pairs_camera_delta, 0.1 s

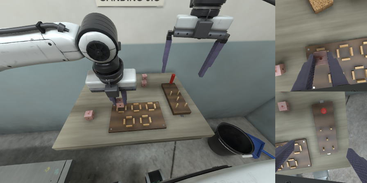R 172 -80 356, 0 72 69, 98 15 -16, 128. L -73 41 383, -3 51 86, 100 -5 6, 29. Base. Head -12 44. Camera 369, 0 -72 -69

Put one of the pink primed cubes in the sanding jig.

R: position x=+0 y=+0 z=+0 | L: position x=+0 y=+0 z=+0 rotation rx=-0.5 ry=+0.3 rz=-0.3 grip=-12 | base forward=+0 left=+0 turn_left=+0.0
